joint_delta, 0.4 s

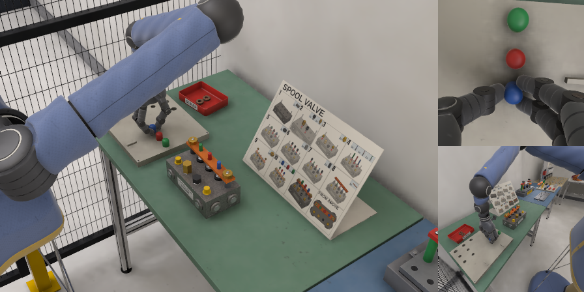R joints 111 7 -118 109 -60 11 17, 640 107 27, 0 1 -100, -99 12 0, 12, tips 0 -18 177, 15 16 178, -15 17 178. Torso joints 670. Base. Camera -191 -1191 1174, 51 59 -63, 75 -66 0

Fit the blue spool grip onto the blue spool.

R521508517505487523501488t500510496i500495498m500492497 T501 B500500500
